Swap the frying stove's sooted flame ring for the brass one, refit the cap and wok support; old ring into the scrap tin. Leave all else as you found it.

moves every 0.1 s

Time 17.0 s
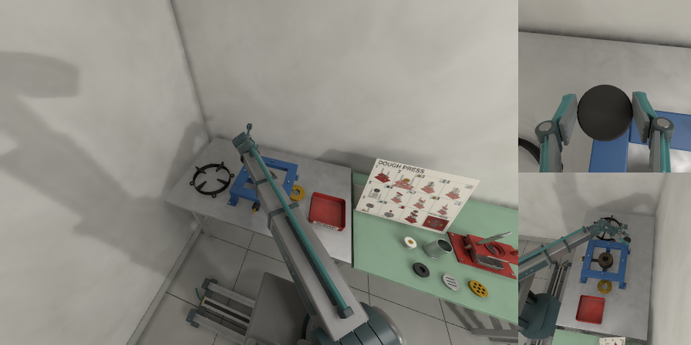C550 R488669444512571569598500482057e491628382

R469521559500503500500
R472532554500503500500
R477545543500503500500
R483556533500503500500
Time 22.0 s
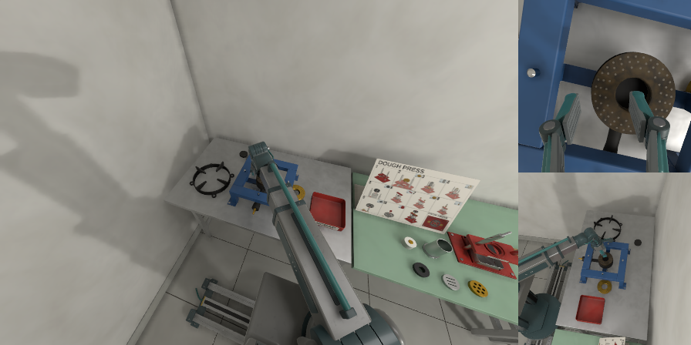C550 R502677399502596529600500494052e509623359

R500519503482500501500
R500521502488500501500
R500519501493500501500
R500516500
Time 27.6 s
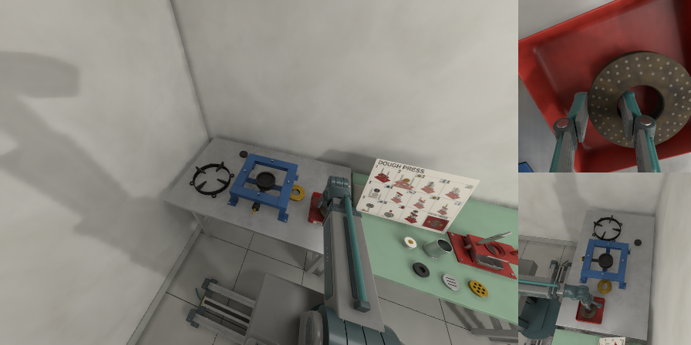C550 R585703362507599511581501441033e574643332

hold
R500505500
hold
hold
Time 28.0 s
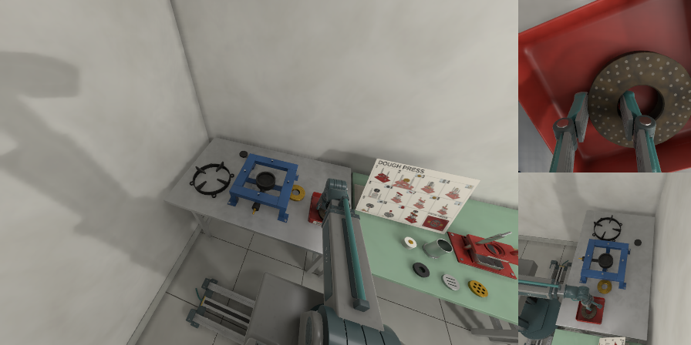C550 R585706362507599510581500441033e574645332

hold
hold
R500501500500500500513
hold
hold
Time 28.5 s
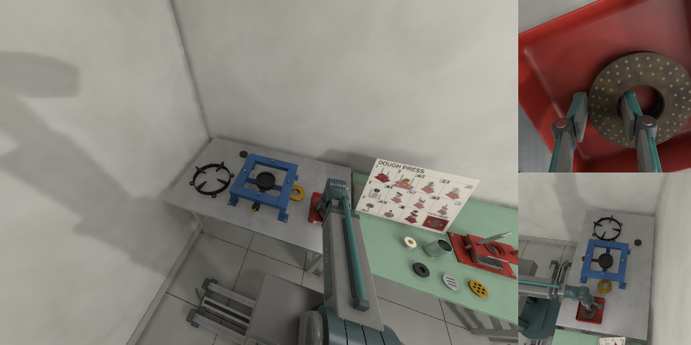C550 R585706362507599510581500441040e574645333

R500500500
hold
hold
R500494500
R500484500
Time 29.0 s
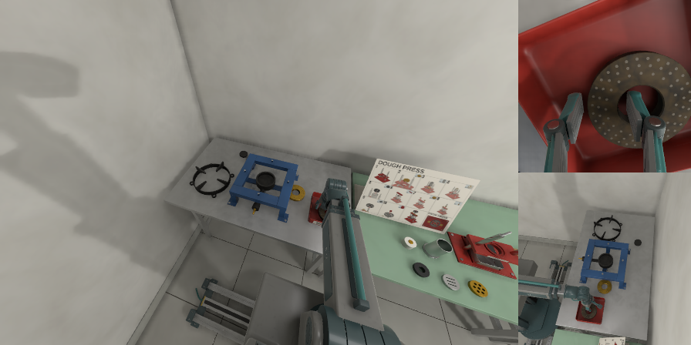C550 R585706362507599510581500441046e574645333

R500470500
R500458500500499500500
R493457507500496500500
R482465519500492500500
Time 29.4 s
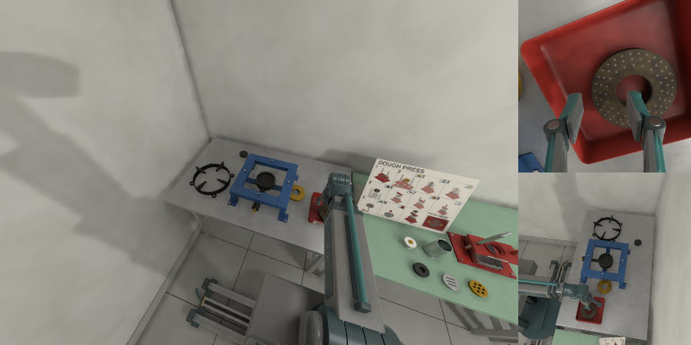C550 R584695363507599510581500442046e574637333

R470478533500489500500
R461490543500487500500
R458500546500486500500
R457509546500486500500
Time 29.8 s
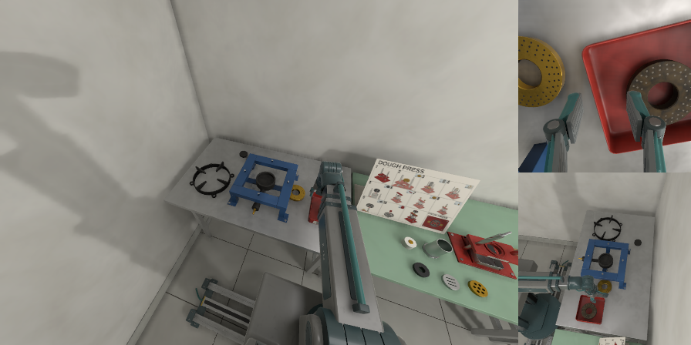C550 R574690374506599511588500453046e567633343

R462515541500487500500
R469517534500489500500
R479515523500492500500
R488509513
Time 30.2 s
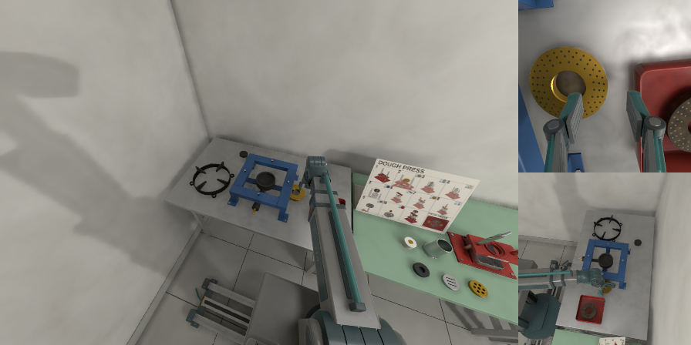C550 R564695385505599511593499464046e559636354

hold
R498501502
hold
hold
R499510500
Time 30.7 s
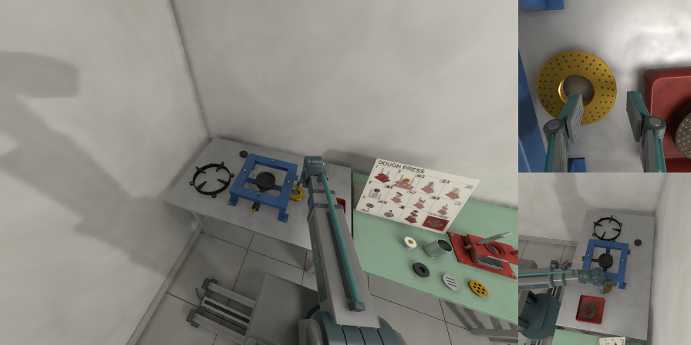C550 R562696387505599511594500466046e558637355

R498520500
R498527501
R498528501
R499523500
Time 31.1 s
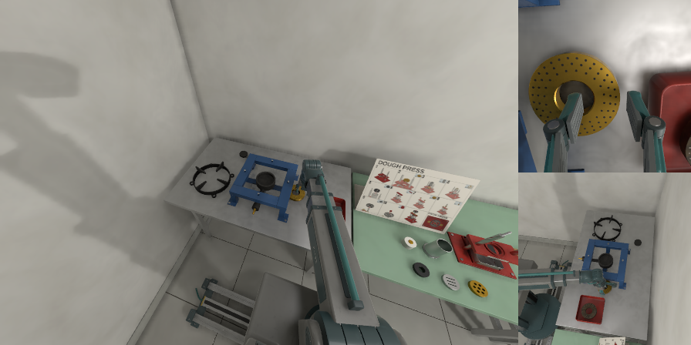C550 R562703387505599511594500466046e557643356

R500518500
R500511500
hold
hold
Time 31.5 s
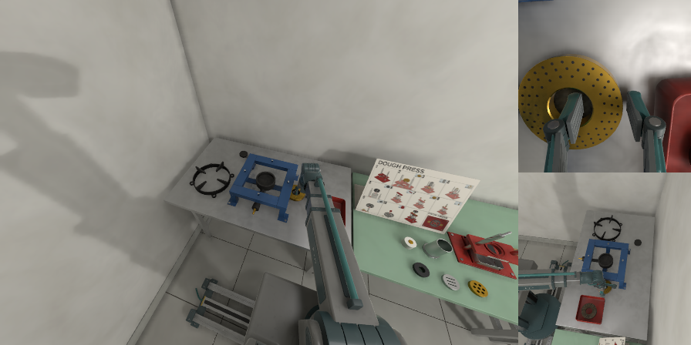C550 R562707387505599511594500466046e557647356

R500501500500500500460
R500500500500500500460
R500500500500500500460
hold
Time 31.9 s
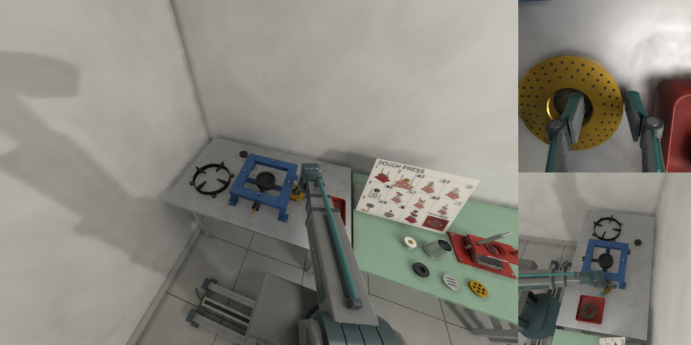C550 R562707387505599511594500466039e557647356

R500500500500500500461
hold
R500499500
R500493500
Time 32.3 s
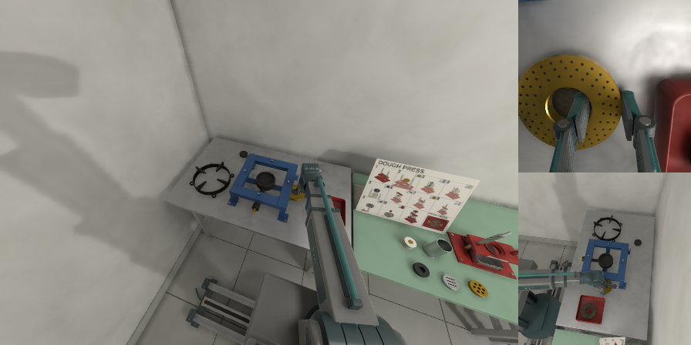C550 R562707387505599511594500466033e557647356

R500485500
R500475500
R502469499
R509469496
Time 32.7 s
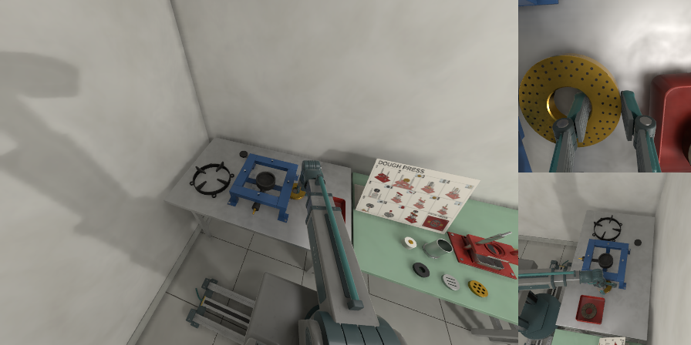C550 R562702387505599511594499466035e557642355

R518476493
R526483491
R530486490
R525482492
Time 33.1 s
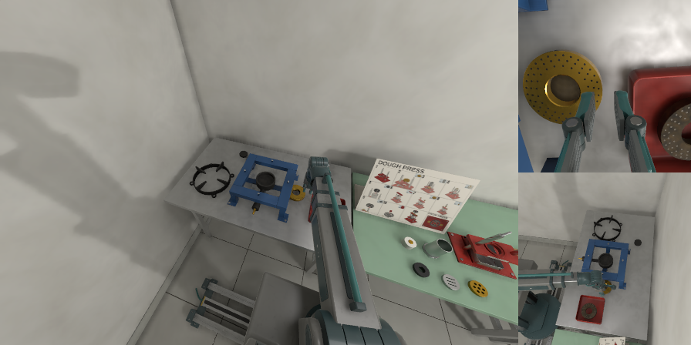C550 R568695384504599512594500466014e563636353

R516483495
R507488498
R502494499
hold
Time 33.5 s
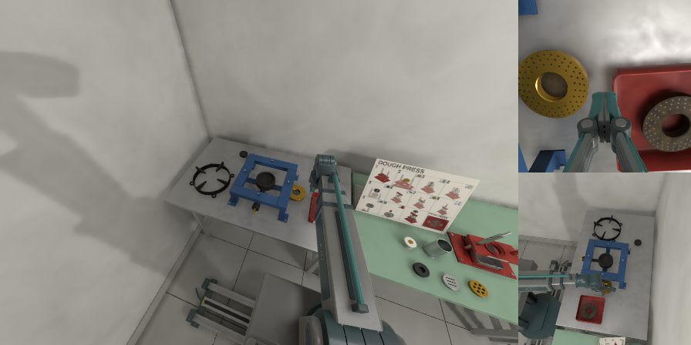C550 R572691383504599512594500466000e566633352

hold
hold
R490506504
R479512507500500500540
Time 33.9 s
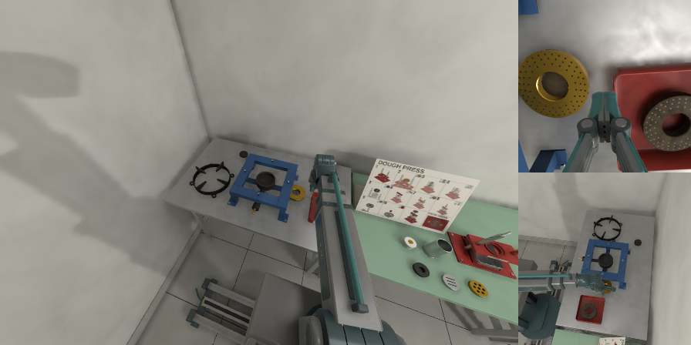C550 R572691383505599511594500466000e566633352

R471516510500500500540
R471517510500500500540
R479512507500500500540
R488507504
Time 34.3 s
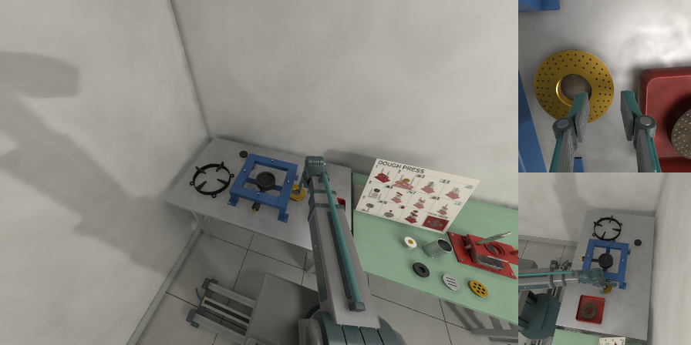C550 R563696386505599511594499466041e559637355

hold
hold
hold
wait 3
R501510500
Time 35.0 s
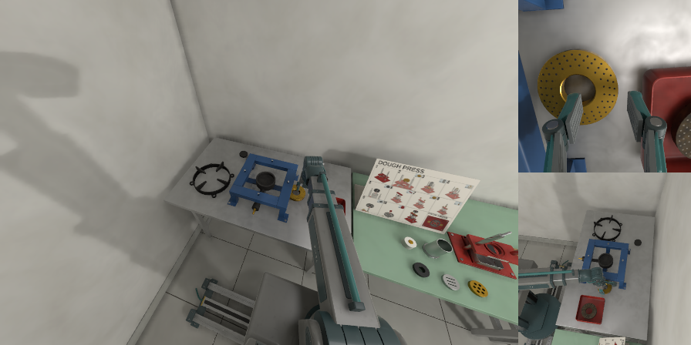C550 R562696387505599511594500466048e558638355

R501520500
R501527500
R500528500
R500523500
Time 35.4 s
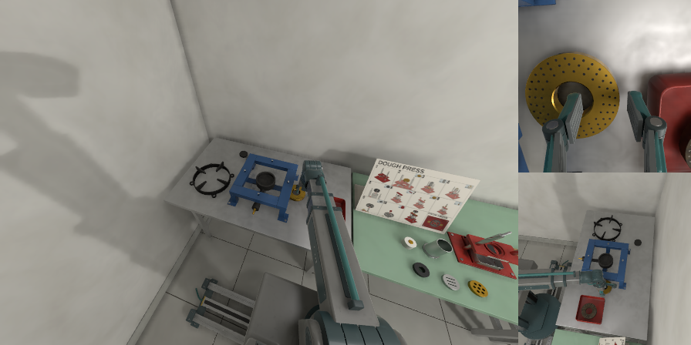C550 R563704387505599511594500466048e558643355

R500518500
R500511500
hold
hold
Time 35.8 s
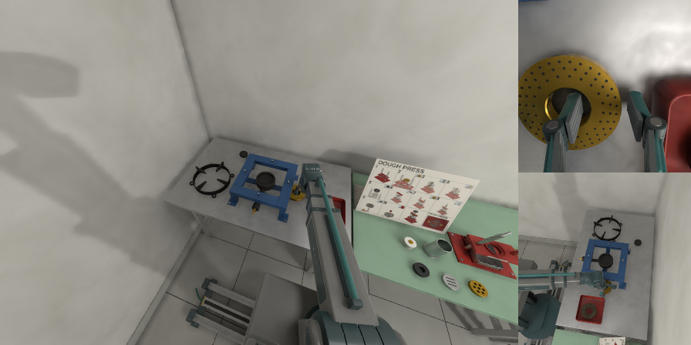C550 R563707387505599511594500466048e558647355

R500500500500500500460
R500500500500500500460
R500500500500500500460
hold
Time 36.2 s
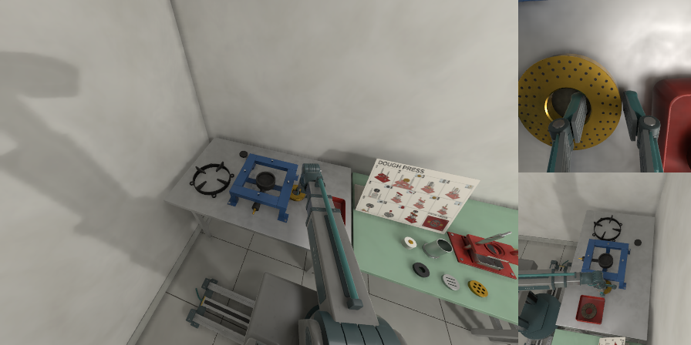C550 R562707387505599511594500466034e558647355

R500500500500500500461
hold
R500499500
R500495500
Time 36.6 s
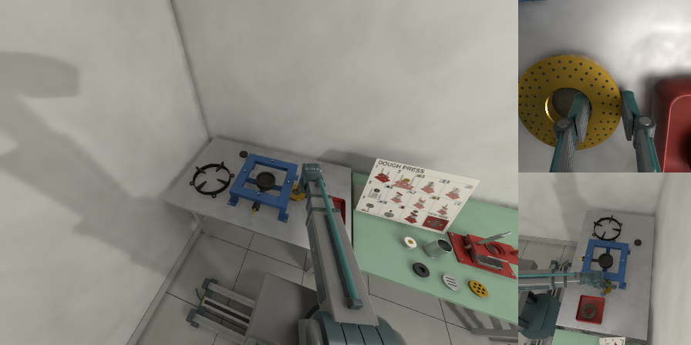C550 R562707387505599511594500466033e558647355

R500490500
R500483500
R500478500
R500480500
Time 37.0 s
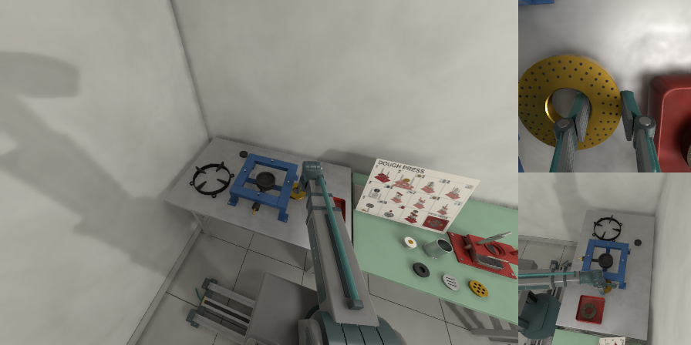C550 R562704386505599511594499466033e558644355

hold
hold
hold
hold
R500489499
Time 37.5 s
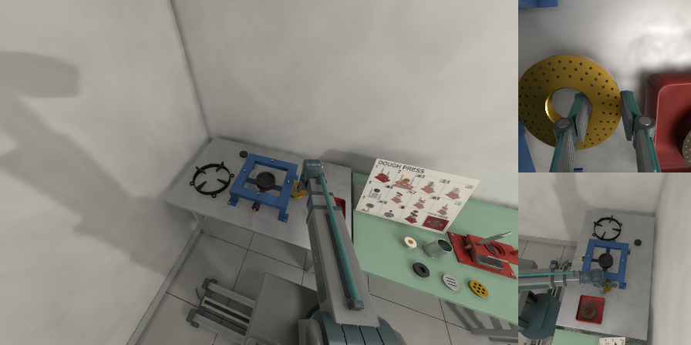C550 R563701387505599511594499466033e558642355

R503481499
R511478496501502502500
R522482492501504502500
R530487489500506501500
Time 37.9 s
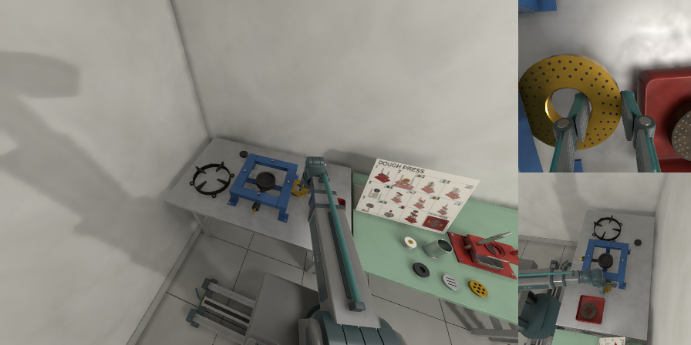C550 R565696386504599511593500464033e560637354

R533487488500507501500
R527476490500506500500
R519463493
R509451496
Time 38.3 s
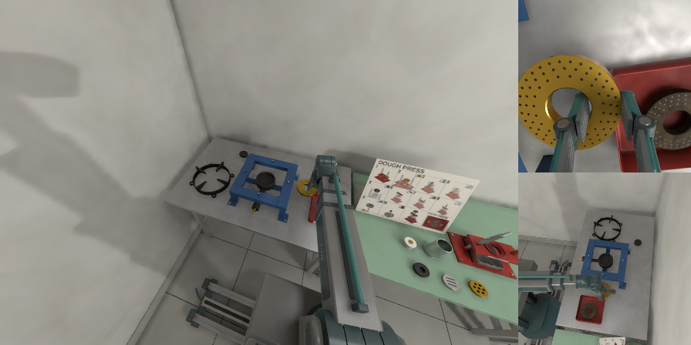C550 R574690382505599511591500459033e567632351

R500446500
R483452505500497500500
R465463511500493500500
R448478515500490500500
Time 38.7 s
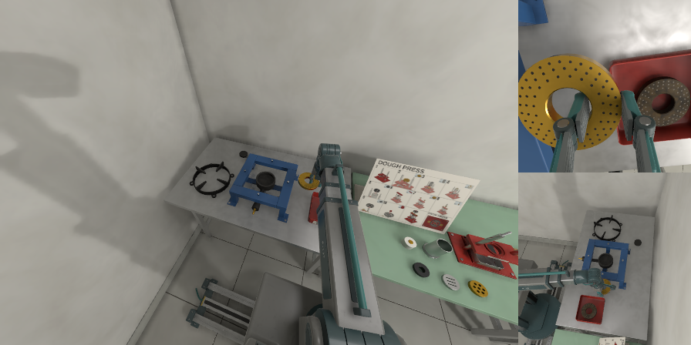C550 R571675383505599511592500460033e565620352

R438489518500488501500
R433495520501488501500
R431498520501487501500
R431501520501487501500
